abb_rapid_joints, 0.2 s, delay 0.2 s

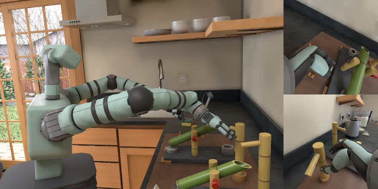R joints 105 57 -102 76 -157 107 -48, 664 -373 199, 69 -21 -69, -29 -96 -1, 52, tips 13 7 104, 18 71 105, 4 72 105. L joints 103 43 -101 74 -72 25 -103, 645 -7 154, -5 -85 -53, -92 -17 36, 0, tips 18 -37 67, 15 -40 104, 5 -37 63. Torso joints 267. Base. Camera 103 -1139 538, 28 94 -18, 95 -29 -6
T_ROB_R: MoveAbsJ [105.0,57.1,-101.9,76.3,-157.3,107.5,-48.1], vmax, fine, tool0;
T_ROB_R: g_MoveTo 51.8;
T_ROB_R: Set_thumb [13.0,6.9,104.3];
T_ROB_R: Set_index [17.8,71.2,105.1];
T_ROB_R: Set_middle [3.6,71.6,104.9];
T_ROB_L: MoveAbsJ [103.4,42.6,-100.9,73.8,-72.2,24.9,-103.1], vmax, fine, tool0;
T_ROB_L: g_MoveTo 0.0;
T_ROB_L: Set_thumb [17.7,-37.1,67.3];
T_ROB_L: Set_index [14.8,-40.0,104.2];
T_ROB_L: Set_middle [5.4,-36.8,63.0];
Set_torso [267.2];
Set_base [0.0,0.0,0.0];

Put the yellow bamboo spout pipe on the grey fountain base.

T_ROB_R: MoveAbsJ [105.8,53.0,-107.4,69.9,-152.5,103.7,-45.0], vmax, fine, tool0;
T_ROB_R: g_MoveTo 51.5;
T_ROB_R: Set_thumb [13.2,7.1,104.2];
T_ROB_R: Set_index [17.7,70.8,105.4];
T_ROB_R: Set_middle [3.7,71.3,104.8];
T_ROB_L: MoveAbsJ [103.6,43.1,-101.1,74.5,-72.3,24.7,-102.6], vmax, fine, tool0;
T_ROB_L: Set_thumb [17.7,-37.2,67.2];
T_ROB_L: Set_index [14.8,-39.3,104.9];
T_ROB_L: Set_middle [5.4,-36.8,62.9];
Set_base [0.0,0.1,0.0];
